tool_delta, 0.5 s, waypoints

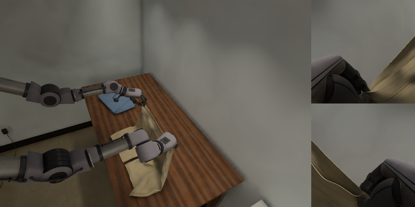R 96 747 572, 28 91 32, 60 -42 68, 0, tips 15 49 120, 22 61 126, 5 58 125, -11 53 122, -29 54 109. L -57 747 879, 42 91 3, -90 42 -7, 0, tips 16 -47 121, 21 -58 125, 5 -57 125, -11 -51 122, -29 -53 109. Base. Camera 1015, 3 64 77, 100 -4 0

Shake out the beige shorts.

R500500500500500500500t504519490i498480492m500490495r500501500l500500500 L500499500500500500500t503478488i499518492m500509495r500500500l500500500 B500500500
